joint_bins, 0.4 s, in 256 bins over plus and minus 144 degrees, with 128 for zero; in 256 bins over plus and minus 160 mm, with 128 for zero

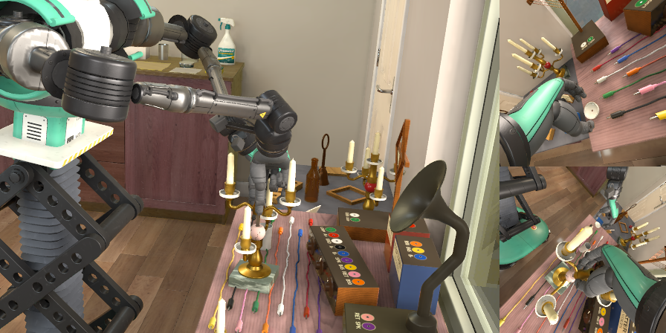R joints 96 44 -101 94 112 -63 -60, 474 -109 234, 3 -16 -99, -21 96 -16, 16, tips 15 31 124, 25 61 126, 7 63 126, -10 40 60, -21 41 54. L joints 80 68 -113 120 19 -58 95, 440 260 107, 0 2 -100, -98 -21 0, 51, tips 15 -13 124, 23 -80 125, 7 -78 125, -10 -41 63, -21 -39 58. Torso joints 245. Base. Camera 646 -1237 703, -16 93 -32, 98 19 6

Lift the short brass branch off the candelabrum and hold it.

131 129 130 129 129 124 130 3 128 128 128 128 128 128 128 128 128 129 129 127 128 129 126 129 130 129 130 130 127 126 130 128 128 128 128 129 128 128 128 128 128 129 130 128 128 129 128 128 128 128
